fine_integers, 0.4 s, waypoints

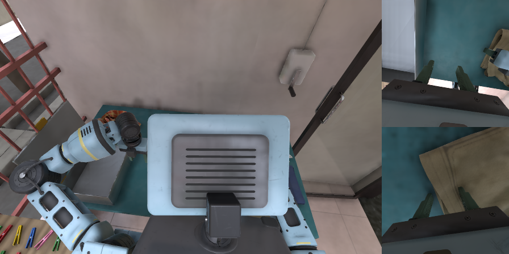R 494 113 735, 0 -5 -100, 2 -100 5, 62. L 449 320 883, 0 0 -100, 0 -100 0, 54. Base. Camera 42 50 1569, 67 9 -74, 15 -99 2
49392,11310,73548,30897,239,23,6228,44945,32050,88350,-31391,-70,-71,5427,0,0,0

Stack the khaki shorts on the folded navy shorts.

49356,11009,73332,30863,111,-108,4737,44994,32080,88315,-31396,-73,-63,5427,2,-21,0
